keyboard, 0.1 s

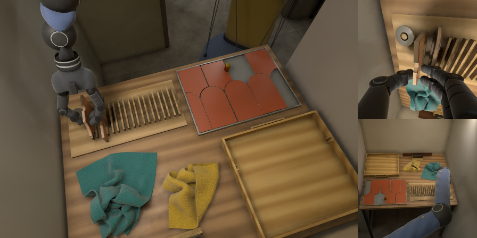R -314 624 310, -5 91 -40, 94 18 28, 15, tips 0 -19 177, 15 18 178, -15 18 178. Base. Camera 711, -3 90 43, 100 3 0

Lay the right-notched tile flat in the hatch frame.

> x1 thumb 0 2 0 index 0 -2 0 middle 0 -2 0
